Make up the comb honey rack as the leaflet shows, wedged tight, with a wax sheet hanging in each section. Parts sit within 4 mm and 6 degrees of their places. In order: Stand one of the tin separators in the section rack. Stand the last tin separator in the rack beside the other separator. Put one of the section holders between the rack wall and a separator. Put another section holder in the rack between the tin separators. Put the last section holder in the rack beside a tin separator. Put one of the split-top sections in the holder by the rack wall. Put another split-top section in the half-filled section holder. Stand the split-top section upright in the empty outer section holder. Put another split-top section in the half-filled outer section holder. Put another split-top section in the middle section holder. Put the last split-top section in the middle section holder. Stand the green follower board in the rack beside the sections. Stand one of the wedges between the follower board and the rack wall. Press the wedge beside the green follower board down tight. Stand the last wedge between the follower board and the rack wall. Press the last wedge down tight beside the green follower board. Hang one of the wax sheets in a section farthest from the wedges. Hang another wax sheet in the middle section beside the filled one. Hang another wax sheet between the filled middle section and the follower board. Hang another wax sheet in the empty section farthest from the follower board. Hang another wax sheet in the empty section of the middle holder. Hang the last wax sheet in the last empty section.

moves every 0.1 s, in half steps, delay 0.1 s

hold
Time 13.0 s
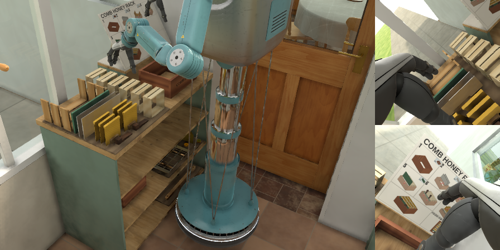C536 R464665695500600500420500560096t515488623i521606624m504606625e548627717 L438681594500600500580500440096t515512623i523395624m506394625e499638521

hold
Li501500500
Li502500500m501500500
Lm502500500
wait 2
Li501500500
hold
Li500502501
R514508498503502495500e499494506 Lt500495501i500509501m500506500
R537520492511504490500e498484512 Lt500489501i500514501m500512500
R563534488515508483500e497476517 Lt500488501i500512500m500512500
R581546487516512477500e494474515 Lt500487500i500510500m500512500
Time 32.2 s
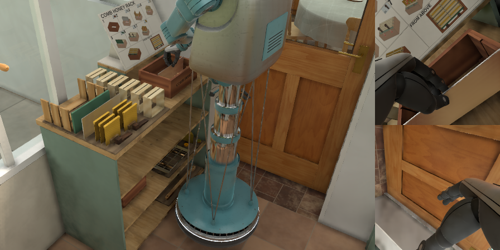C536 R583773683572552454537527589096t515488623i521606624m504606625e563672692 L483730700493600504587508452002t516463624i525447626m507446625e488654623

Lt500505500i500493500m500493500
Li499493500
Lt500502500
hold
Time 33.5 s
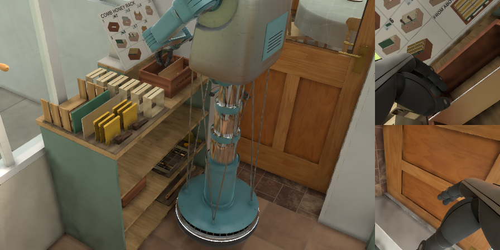C536 R583773683572552454537527589096t515488623i521606624m504606625e563672693 L472723685494600504587507452012t515467624i524440626m507440625e471656608

L434500408e433486412
L434498408498500498500e443482410
L436498407497500496500e450480409
L436498409e458474408
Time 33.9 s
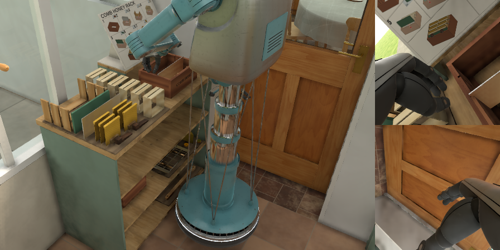C536 R583773683572552454537527589096t515488623i521606624m504606625e563672693 L458722665495600503587506451012t515467624i524440625m507440625e457654588

L436500409e465470409
L434498409500502498500e471466410
L434498409e477462409
L434498409500500498500e484460414
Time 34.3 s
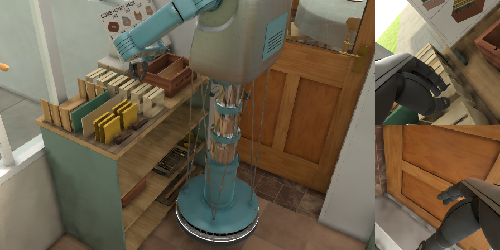C536 R583773683572552454537527589096t515488623i521606624m504606625e563672693 L445722645496600503586504450012t515467624i524440625m507440625e449648568

L436498409498500498500e488458417
L436498407e495458422
L436498407500500498500e500454425
L436498409500502498500
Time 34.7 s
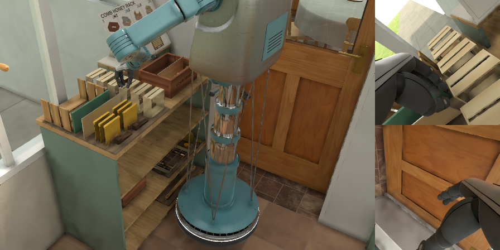C536 R583773683572552454537527589096t515488623i521606624m504606625e563672693 L431721625497600502586503450012t515467624i524440625m507440625e447639550

L434498409
L434500409498500498500
L439504411
L449508427500500498500
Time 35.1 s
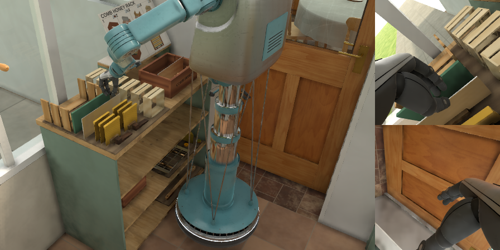C536 R583773683572552454537527589096t515488623i521606624m504606625e563672692 L417721606499600501586502449012t515467624i524440625m507440625e448630536

L463510447
L479506473
hold
hold
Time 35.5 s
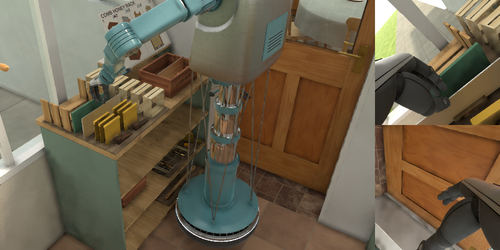C536 R583773683572552454537527589096t515488623i521606624m504606625e563672693 L411723596500600501586501449012t515467624i524440625m507440625e450627531

hold
hold
L505516505503502504500
L508530509503502508500
L505534505e502524514
